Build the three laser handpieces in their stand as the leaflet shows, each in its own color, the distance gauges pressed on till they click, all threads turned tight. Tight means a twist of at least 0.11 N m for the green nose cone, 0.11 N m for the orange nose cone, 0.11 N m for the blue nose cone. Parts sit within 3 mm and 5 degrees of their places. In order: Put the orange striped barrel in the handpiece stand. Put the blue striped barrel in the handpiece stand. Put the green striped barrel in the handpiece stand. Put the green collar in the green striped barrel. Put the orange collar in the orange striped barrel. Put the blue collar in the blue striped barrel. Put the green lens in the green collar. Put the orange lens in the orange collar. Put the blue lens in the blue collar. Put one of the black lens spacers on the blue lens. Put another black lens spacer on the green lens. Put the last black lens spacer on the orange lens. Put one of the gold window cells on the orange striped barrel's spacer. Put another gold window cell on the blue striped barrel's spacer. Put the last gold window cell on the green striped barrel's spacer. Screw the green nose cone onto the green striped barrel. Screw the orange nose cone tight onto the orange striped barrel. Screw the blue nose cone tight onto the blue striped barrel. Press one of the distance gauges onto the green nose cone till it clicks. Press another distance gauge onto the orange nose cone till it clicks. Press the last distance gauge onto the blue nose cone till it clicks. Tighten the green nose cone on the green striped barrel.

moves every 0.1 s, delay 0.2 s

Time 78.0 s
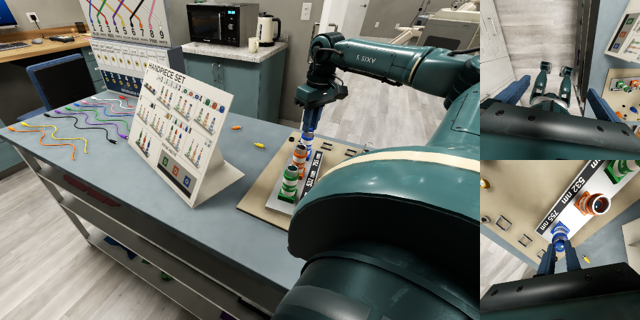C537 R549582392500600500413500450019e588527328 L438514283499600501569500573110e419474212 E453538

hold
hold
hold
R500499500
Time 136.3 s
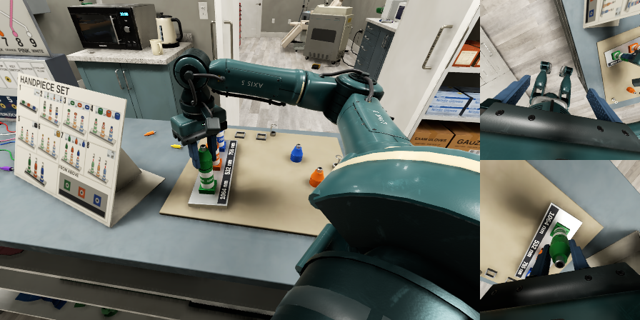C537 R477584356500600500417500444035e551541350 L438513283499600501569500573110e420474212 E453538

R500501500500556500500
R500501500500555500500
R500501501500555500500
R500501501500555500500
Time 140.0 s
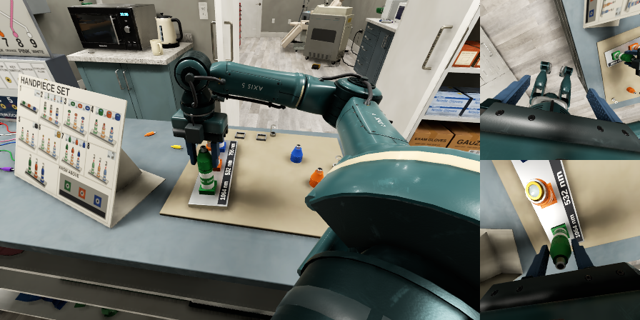C537 R477585356500600500599500489044e551543350 L438514283499600501569500573110e419474212 E453538

R500500499500445500500
R500500499500447500500
R500500500500453500500
R500500500500472500500
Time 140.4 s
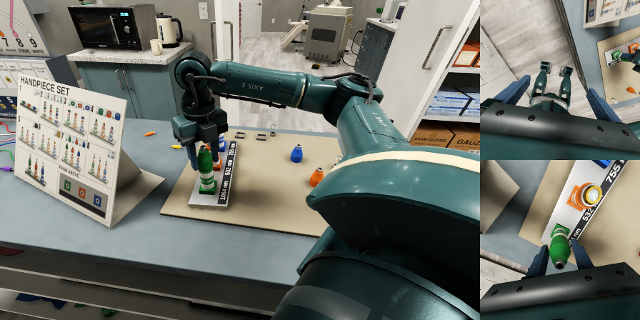C537 R478584356500600500582500558044e551543350 L438514283499600501569500573110e419474212 E453538

R500500500500490500500
hold
R500500500500500500481
hold
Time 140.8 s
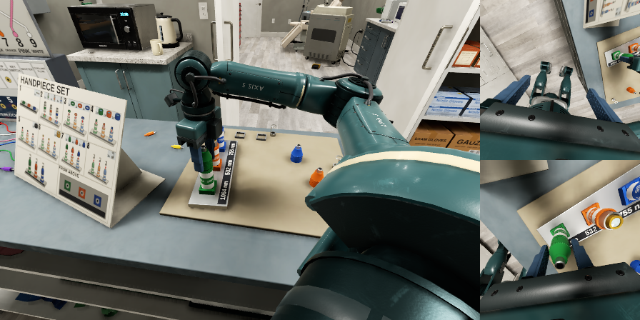C537 R477584356500600500538500592044e551543350 L438514283499600501569500573110e419474212 E453538

hold
hold
R500500500500504500500
R500500500500524500500
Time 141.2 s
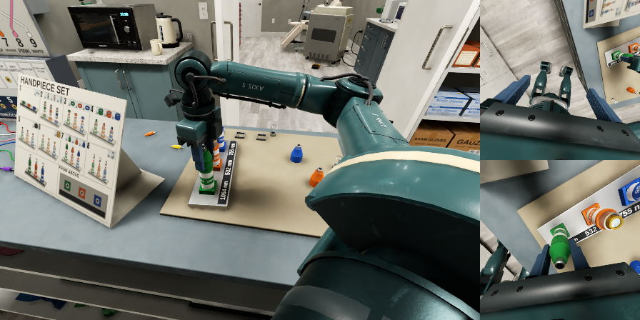C537 R477584356500600500538500592035e551543350 L438514283499600501569500573110e419474212 E453538

R500500500500544500500e501498500
R500500500500553500500
R500500500500555500500
R500500500499555500500
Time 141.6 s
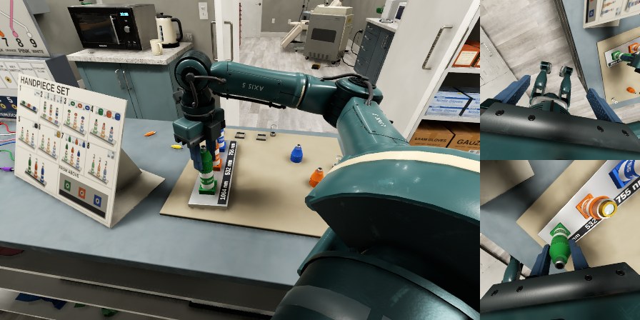C537 R477584356500600500567500574035e551543350 L438514283499600501569500573110e419474212 E453538

R500500500499555500500
R500500500500556500500e501498500
R499500500500555500500
R499500500500555500500
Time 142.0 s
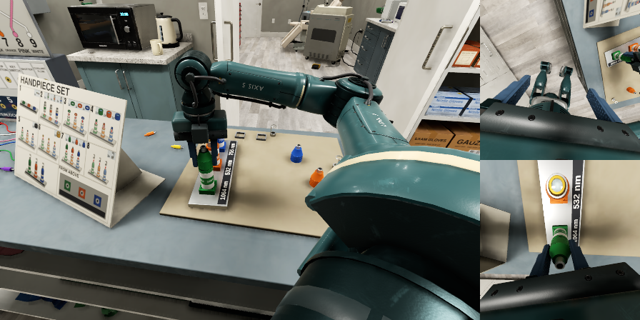C537 R478584356500600500600500500035e551543350 L438514283499600501569500573110e419474212 E453538

R499500500500554501500
R500500500500555501500
R499500500500555501500e502497500
R499500500500556501500
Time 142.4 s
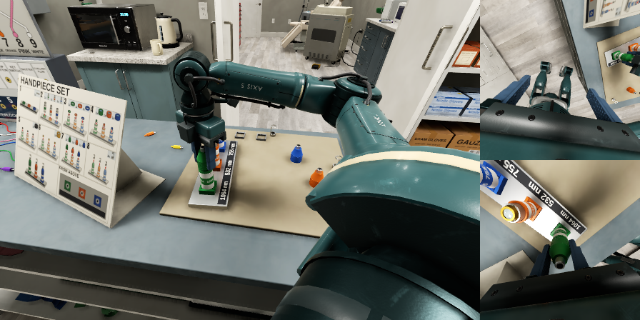C537 R478585356501600500568500426035e551543350 L438514283499600501569500573110e419474212 E453538

R499500500500555501500
R499500500500555501500
R499500500500555501500
R499500500500555501500
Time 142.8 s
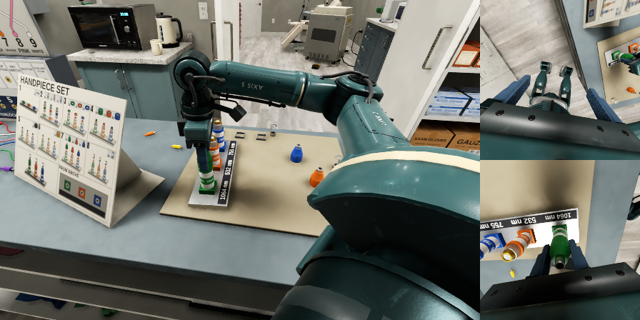C537 R478584356501600500491500400035e551542350 L438514283499600501569500573110e419474212 E453538

R499500500500555501500
R499500501500555501500e501497500
R499500501500555501500
R499500500500555501500
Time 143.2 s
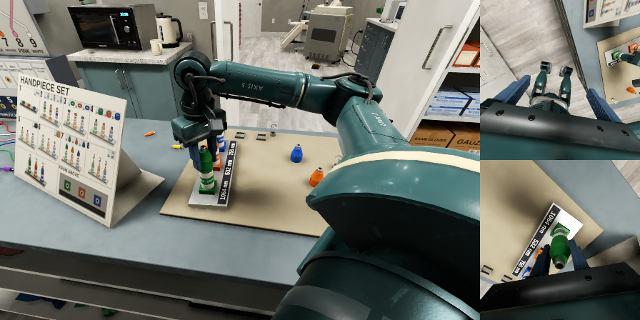C537 R478584356501600500420500439035e551543350 L438514283499600501569500573110e419474212 E453538

R499500500500554501500
R499500500500555501500
R499500501500555501500
R499500501500556501500
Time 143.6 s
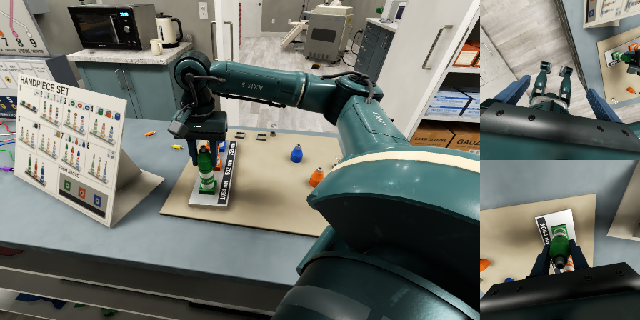C537 R478584356501600500402501517035e551542350 L438514283499600501569500573110e419474212 E453538

R499500501500551500500e502498500
R499500500500532500500
R499500500501512501500
hold
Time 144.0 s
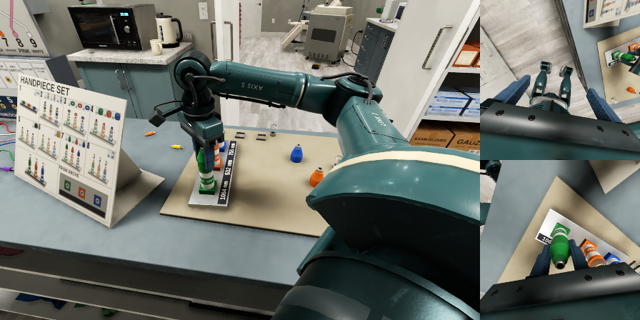C537 R478584356501600499445501583035e551542350 L438514283499600501569500573110e419474212 E453538

hold
R500500501500500501510
R500500501500500501509
hold
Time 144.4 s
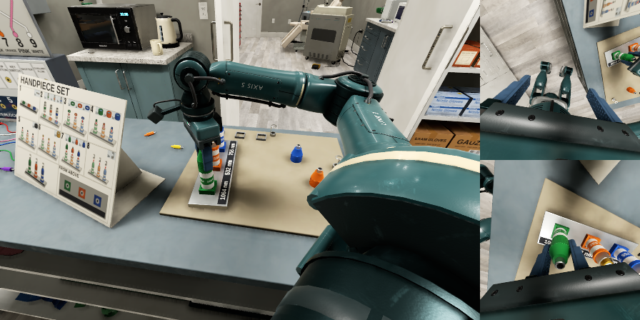C537 R477585356501600500454500589035e551542350 L438514283499600501569500573110e419474212 E453538

hold
R500501500500496500500
R500501500500477500500
R500500500500456500500
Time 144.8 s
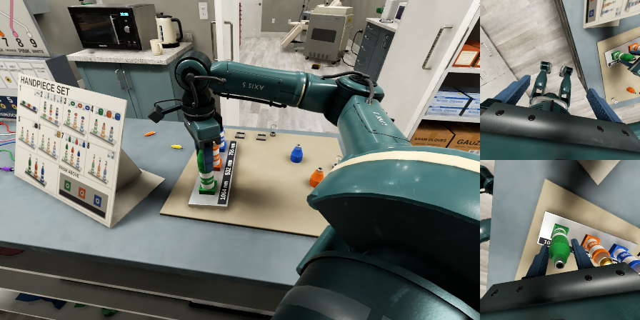C537 R477585356500600500454500589044e551542350 L438514283499600501569500573110e419474212 E453538

R500500500500446500500
R500500500501445500500
R500500500501445500500
R500500500500444500500e501498500
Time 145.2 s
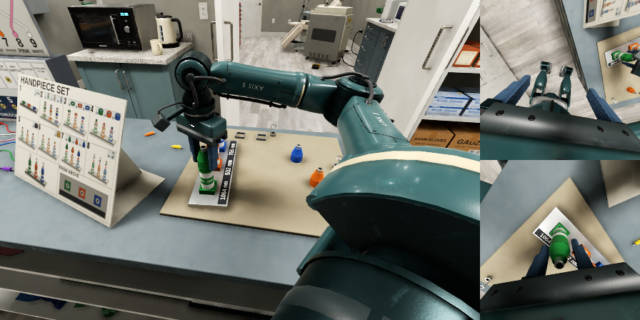C537 R477585356500600500414500551044e551542350 L438514283499600501569500573110e419474212 E453538

R500500500500445500500
R500499500501445500500
R500500500501445500500
R500500500500446500500
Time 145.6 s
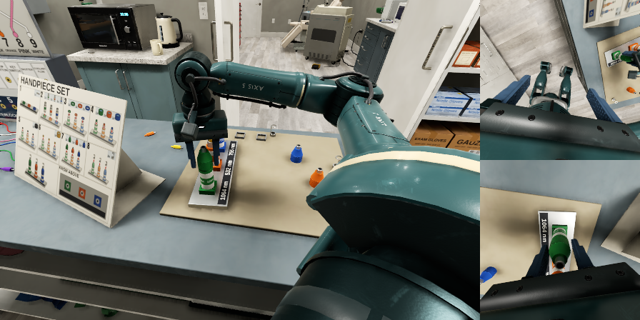C537 R477585356500600500404500471044e551542350 L438514283499600501569500573110e419474212 E453538

R500500500500445500500
R500500500500444500500
R500500499500445500500e501498500
R500500500500446500500
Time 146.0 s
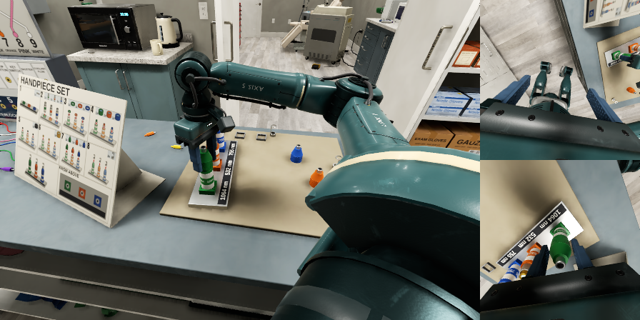C537 R478585356500600500447500415044e551543350 L438514283499600501569500573110e419474212 E453538

R500500500500446500500
R500500500500445500500
R500500500501445500500
R500500500501445500500
